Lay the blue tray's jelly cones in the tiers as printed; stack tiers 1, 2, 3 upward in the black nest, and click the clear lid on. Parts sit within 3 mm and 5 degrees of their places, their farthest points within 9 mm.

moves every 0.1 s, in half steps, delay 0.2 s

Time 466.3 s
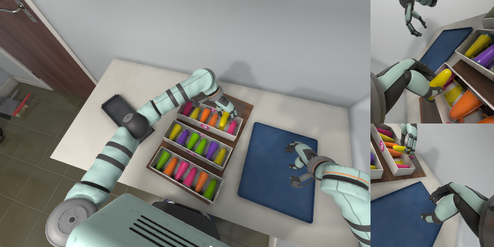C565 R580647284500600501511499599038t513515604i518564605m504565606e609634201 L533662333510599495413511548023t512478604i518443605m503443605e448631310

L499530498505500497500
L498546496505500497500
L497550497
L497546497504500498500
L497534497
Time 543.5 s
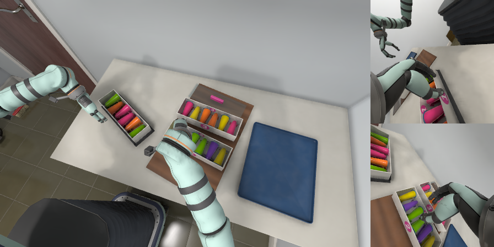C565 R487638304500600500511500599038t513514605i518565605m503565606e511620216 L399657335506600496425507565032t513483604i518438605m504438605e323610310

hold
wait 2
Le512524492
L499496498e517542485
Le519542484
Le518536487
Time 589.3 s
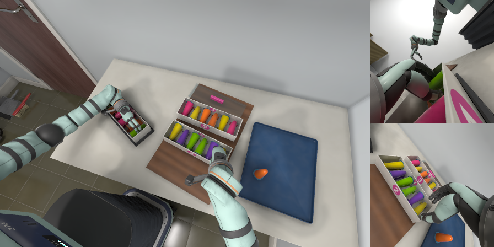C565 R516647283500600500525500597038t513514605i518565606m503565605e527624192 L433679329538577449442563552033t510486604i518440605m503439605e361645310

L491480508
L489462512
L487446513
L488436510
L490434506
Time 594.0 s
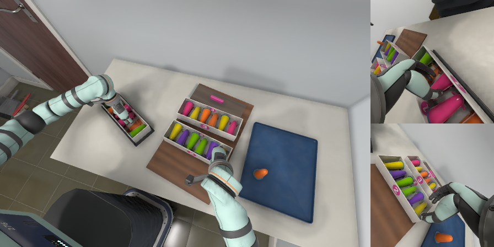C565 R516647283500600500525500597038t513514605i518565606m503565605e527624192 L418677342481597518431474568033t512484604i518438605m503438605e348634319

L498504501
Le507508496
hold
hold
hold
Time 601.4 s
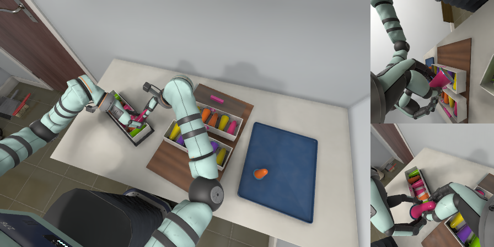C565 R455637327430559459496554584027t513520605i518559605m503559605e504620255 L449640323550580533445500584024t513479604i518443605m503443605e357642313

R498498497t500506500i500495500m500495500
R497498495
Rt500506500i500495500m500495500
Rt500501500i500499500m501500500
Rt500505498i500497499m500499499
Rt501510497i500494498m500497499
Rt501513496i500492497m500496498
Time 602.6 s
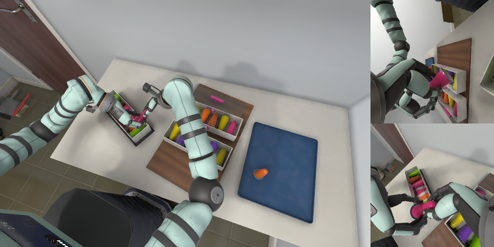C565 R455637327430559459496554584018t513525604i518555605m503556605e504620255 L449640323550580533445499584024t513479604i518443605m503443605e357642313

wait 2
R498498497
hold
Lt500489498m501504499
Rt501507498
hold
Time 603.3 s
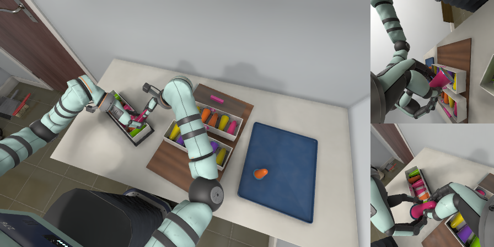C565 R455637327430559459496554584018t513525604i517555605m503556605e504620255 L449640323550580533445500584024t513479604i518443605m503443605e357642313

hold
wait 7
R499496498 L499496498t500494499i500504499m500502499
L499494498t500499500i500501500m500501500
Lt500501500i500499500m500499500
Lt500501500i500498500m500498500
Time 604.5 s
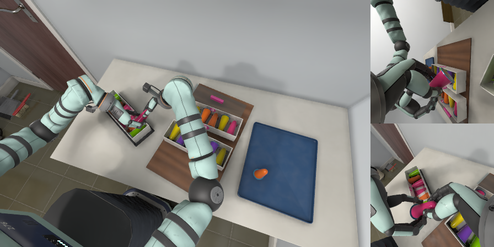C565 R455637327430559459496554584018t513525604i517555605m503555605e504620255 L449640323550580533445500583025t513480605i518442606m504443605e357641313

R498496497 Lt500502500i500498500m500497500
Lt500503500i500497500m500497500
Lt500505500i500495500m500494500
L498496497
L497494495
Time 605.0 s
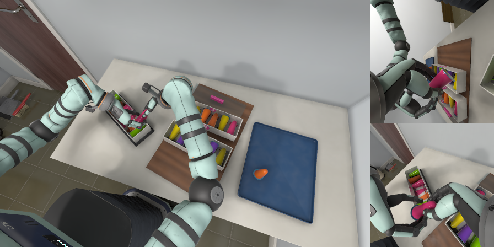C565 R454637327430559459496554584018t513525604i517555605m503555605e504620255 L449640323550580533445500584032t513483605i518438606m504439605e357641313

L493488493i499499500
L485476488
L479466485
L480468487
L485476488
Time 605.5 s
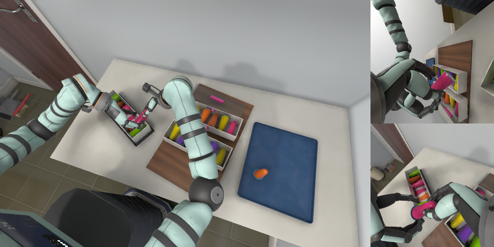C565 R454637327430559459496554584018t513525604i517555605m503555605e504620255 L446635321550580533445499583038t513486605i517436606m504435605e355639315

L492484491
L495490496
hold
hold
hold
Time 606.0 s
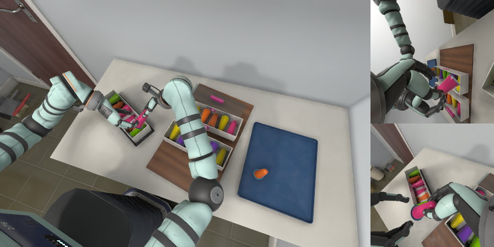C565 R454637327430559459496554584018t513525604i517555605m503555605e504620255 L444632319550580533445499583038t513486605i517436606m504435605e353637317

R501494497 L497502488502502499500t500497500i500503500m500501500
R501490497 L494508475502502496500t500492499i500505499m500502500
R499482498 L489520457503504493500t500498500i500501500e492542472
R498478497 L485532436503504491500
R500480496 L481540419504506488500t500503500
R503484493 L479544411504508488500
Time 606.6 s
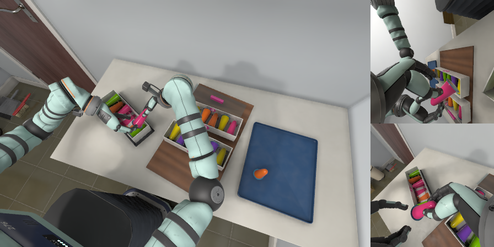C565 R455635327430559459496554584018t513525604i517555605m503555605e505618256 L442636313553578533447500585031t513482604i517439605m504437605e351645311

R504494488502500499500 L478546410504508488500e471570419
R505506485504500500500 L480544413503508486500
R508516483 L492534439504506488500
R510524482502498499500 L504520469503504491500
R509524485502498499500 L515504505501504494500
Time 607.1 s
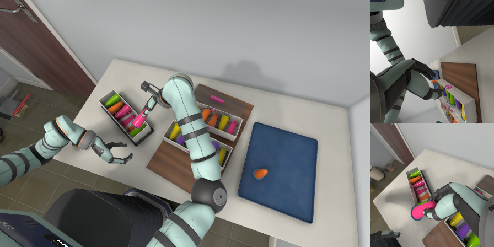C565 R456634324430560460496552585018t513525604i517555605m503555605e507620253 L437648290565569533452503588034t513484604i517437606m504437605e343662290

R507520486502500499500 L522494526
R505512490502500499500 L519490530
R503506493 L512490523e516494511
L505492511e511500502
Le504500502
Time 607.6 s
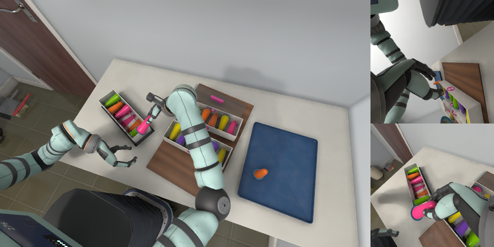C565 R458640321431561461496551586018t513525604i517555605m503555605e509623249 L442649293568566532454504589034t513484604i517437606m504437605e347661292

L499498498
hold
hold
R496496491504498500500 L500492504500498500500t500502500i500498500m500498500
R493496481509494499500 L502484511501494502500
R487494468514490500500 L505472518502490503500
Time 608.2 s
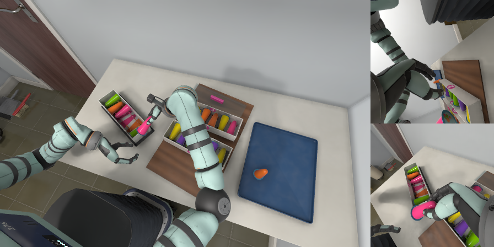C565 R458640321431561461496550586018t513525604i517555605m503555605e509624249 L442648294568566532454504589034t513484604i517437606m504437605e347661292

R483494459517486501500 L508466528502486506500
R484494456517486501500e506528472 L514472534502486506500
R486494464514488500500e502526477 L520484535500488504500
R490496478509494499500 L519496526499492503500
R494496487504496500500 L514502515501496502500
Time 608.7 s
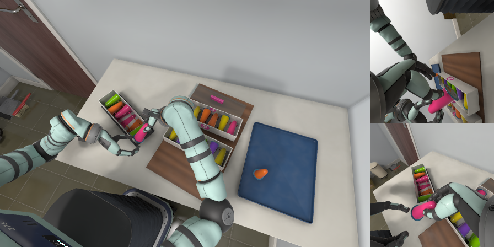C565 R454640312435567463486537592018t513525604i517555605m503555605e511630241 L445642302561569540445500584038t512486604i517435606m504435605e352655300

L507504507
R498496497
L500498500
hold
hold
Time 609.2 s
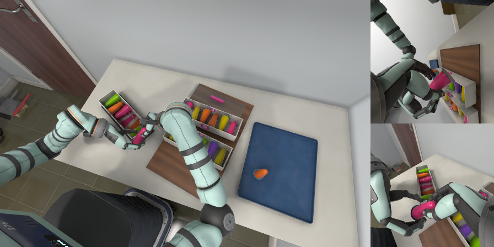C565 R453639309437568464484535593018t513525604i517555605m503555605e511631240 L448643305559569541443500582038t512486604i517435606m504435605e354655301

hold
L498498497t500495500i500506500m500505500
L499500498
Lt500495500i500506500m500505500
L499498498t500496500i500505500m500505500
Lt500496500m499505500
Lt501500500m499500500
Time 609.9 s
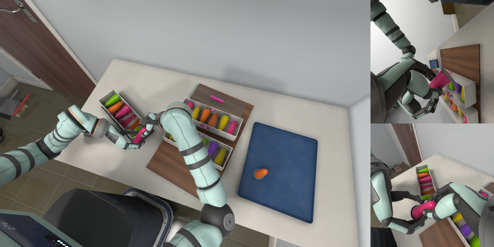C565 R453639309437568464484535592018t513525604i517555605m503555605e511631240 L448644306559569541443500582028t513481604i517441606m504440605e354655301

Rt501505498i500496499m500498499 Lt501496499i500505498m500500499
Rt500502500i500499500m500499500 L499496498t501491498i500508498m500501499
R499496498t500499500i500501500m500501500 Lt501487497i500509498m500503499
Rt500499500i500502500m500502500 L499496498t501488497i500508498
R499496498t500498500i500502500m500503500 Lt501488497i500509497m500503499
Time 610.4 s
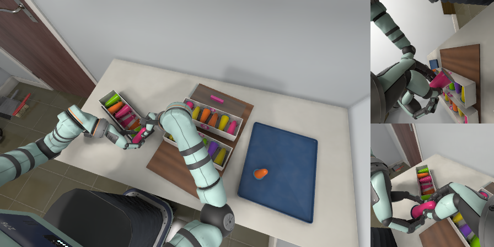C565 R453639309437568464484535592019t513524604i518555605m503555605e511631240 L448644305559569541443500582024t513480604i518444605m503443605e354655301

Rt500498500i500503500m500503500 Li499510497m500503499
R499496498t500494500i500506500m500506500
R503492501t500492500i500507500m500506500
R507488503
R516480506 L496498500
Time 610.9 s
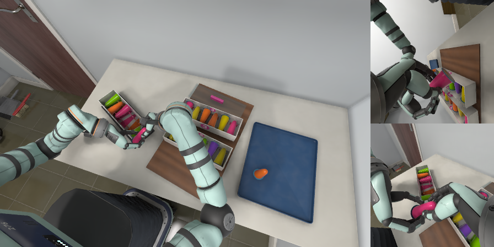C565 R454639309437568464484535592029t513520604i518561605m503561605e512630241 L448643305559569541443500582023t513479604i517444605m503444604e354655301

R525474510502500499500m501501500 L493500504498498504500
R532478506501502494500 L486504516495496510500
R534484497502504492500 L478508526494494516500e492482522
R533490493501506490500 L472514537491492523500e488474526
R533494488501508487500 L467518545490490528500e485466536
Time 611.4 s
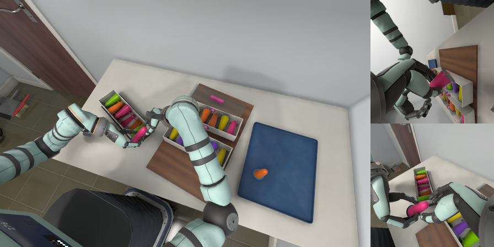C565 R460634311438570465486534593037t513514604i518565605m504564605e515625241 L446645308554574541441499581023t513479604i517444605m503444604e353653304

R532496484503508486500 L464518547488490529500e484460539
R534500483503508486500 L463520550486490530500e485460536
R532498484501508487500 L461522551486490530500e488458534
R532498484500506486500 L463522550487488532500e491460530
R532500484502506484500 L463522550487488532500e497460528
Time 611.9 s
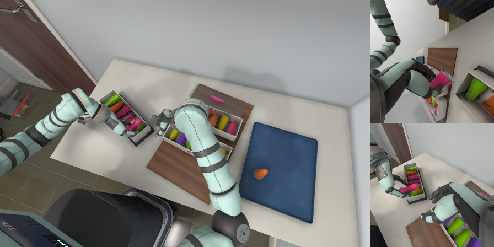C565 R470634308444578471497533594038t513514604i518565605m504564605e520622235 L436651321529589535436491576023t513479604i517444605m503444604e348643313

R532500484503508486500 L463520550489490531500e500462526
R532500484501508487500 L461522551489490531500
R532498484501506487500 L463520550488490529500
R529498486501506487500 L467518545488490526500
R523498488502506489500 L472516537491492523500
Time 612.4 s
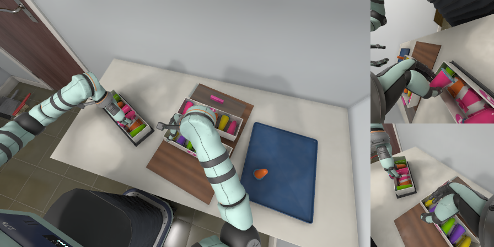C565 R480635305453585476508532595038t513514604i518565605m504564605e524619228 L425659335498597525432480571023t513479604i517444605m503444604e348632320

R515498490502504492500 L478510526495494518500
R508498495 L488504515498496511500
R505498497 L494502506
R501498497
L499496498500500500500
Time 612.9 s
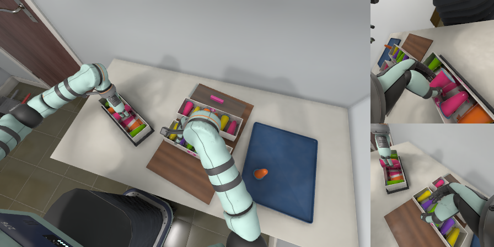C565 R485636303458588478513530595038t513514604i518565605m504564605e525618225 L419663343481597517432474568023t513479604i517444605m503444604e350628322

L499496498t500488497
hold
hold
L499504498
L498514497500498500500
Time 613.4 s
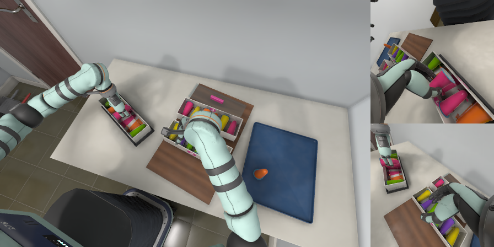C565 R485636303458588478513530595038t513514604i518565605m504564605e525618225 L419663343480597517432474568023t512479604i517444605m503444605e350628322

L498532497498498501500
L499546498
L497550499
L499544498
L499532498
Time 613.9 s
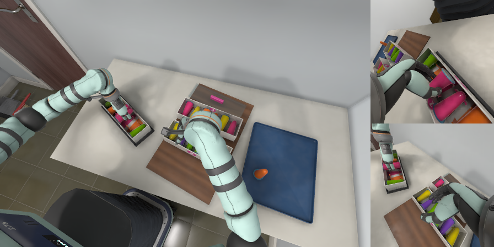C565 R485636303458588478513530595038t513514604i518565605m504564605e525618225 L419673343480597516432474568023t512479604i517444605m503444605e351633320

L499518498
hold
L499500498
hold
hold
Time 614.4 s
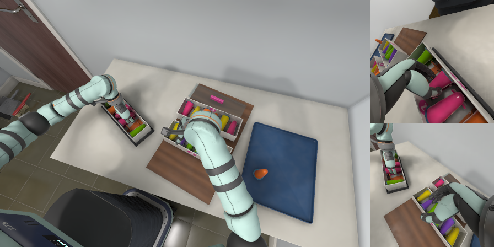C565 R485636303458588478513530595038t513514604i518565605m504564605e525618225 L419678343480597516431474568023t512479604i517444605m503444604e351635318

Lt499506500i500496500m500496500
Lt498508500i499497500
Lt498510500m500497499
Lt499508500i500497500m500496500
Lt500502500i501496500m500495501
Lt500498500i501496500m500496501
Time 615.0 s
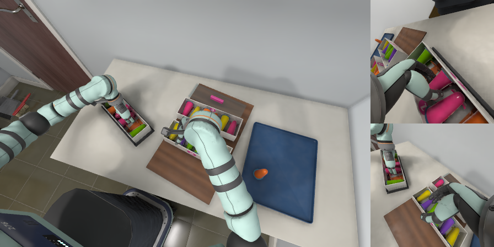C565 R485636303458588478513530595038t513514604i518565605m504564605e525618225 L419678343480597516431474568035t510488604i516441605m503440604e351636318

Lt500496500
hold
hold
L501488497
L501476494e509496503
L503456493
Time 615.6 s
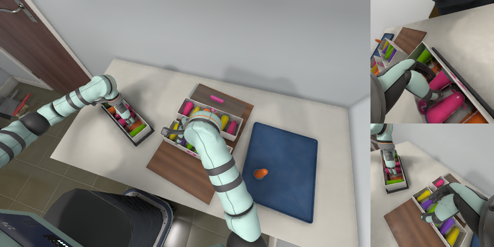C565 R485636303458588478513530595038t513514604i518565605m504564605e525618225 L419678343480597516431474568036t510485604i517437605m503436605e351635318

L505438492
L504436495
L502444496
L501460497
L499478498
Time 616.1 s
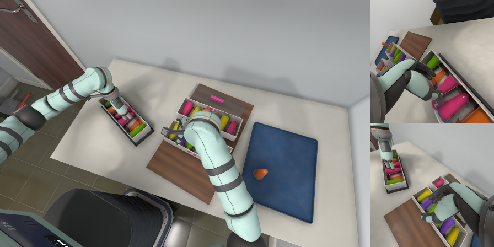C565 R485636303458588478513530595038t513514604i518565605m504564605e525618225 L420664342480597516432474568036t510485604i517437605m503436605e351628322

L499490498
hold
hold
hold
L491498504497500499500t502499500i500501500
L483498514494500494500t502494500i500503500m500501500
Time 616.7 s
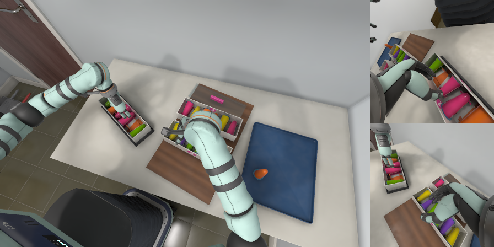C565 R485636303458588478513530595038t513514604i518565605m504564605e525618225 L420661342480597516431474568036t510485604i517437605m503436605e351627323

L466498529490500488500t502498500i500502500
L450500541484500482500t501497500i500502500
L438502552480500477500t501494499i500505499m500503500
L434504557478498476500t501500500i500501500m501500500
L445504547481498479500t500501500i500499500m500501500
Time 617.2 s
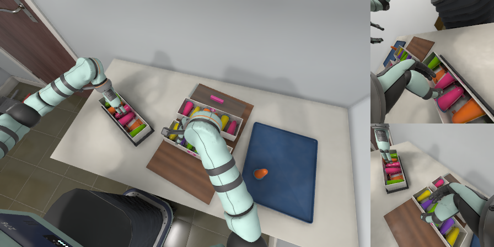C565 R485636303458588478513530595038t513514604i518565605m504564605e525618225 L412662349490599506430489570031t512482604i517439605m503437605e344627322

L460508533487500484500
L475510521493500493500
L487508509496500498500
L494504502
L499502498
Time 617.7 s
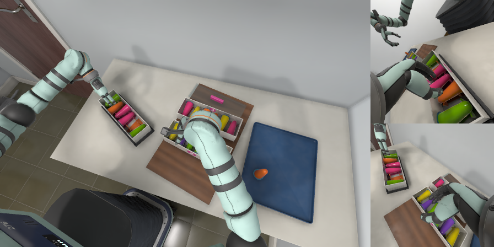C565 R485636303458588478513530595038t513514604i518565605m504564605e525618225 L401665359505600492429509570030t513482604i517439605m503439605e343627322

hold
hold
L499498498
hold
hold
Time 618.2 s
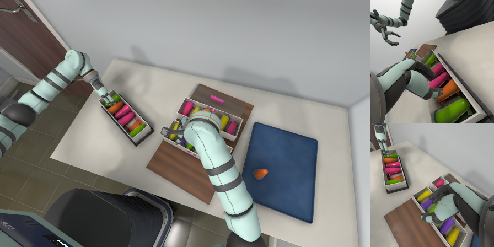C565 R485636303458588478513530595038t513514604i518565605m504564605e525618225 L401666360505600492429509570030t513482604i517439605m503439605e343627322

hold
L499500498
L499506498
L499514498503500501500
L497522499
L497526499
